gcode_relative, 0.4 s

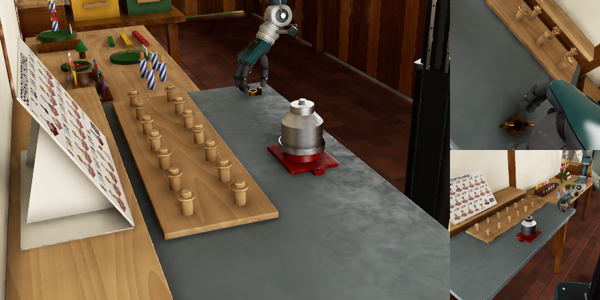R 159 -484 29, 0 -1 -100, 97 -25 0, 55, tips 15 11 124, 24 81 125, 7 81 125, -10 40 66, -21 40 60. Base. Camera 1468 656 615, -65 -63 -42, -68 73 -4

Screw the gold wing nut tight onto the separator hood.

G91 G1 X0.4 Y0.7 Z-10.9 A-0.1 B0.1 C-2.3 S23.2
M100 (thumb) 0.0 10.9 0.1
M100 (index) 0.0 -14.6 0.1
M100 (middle) 0.0 -14.5 0.1
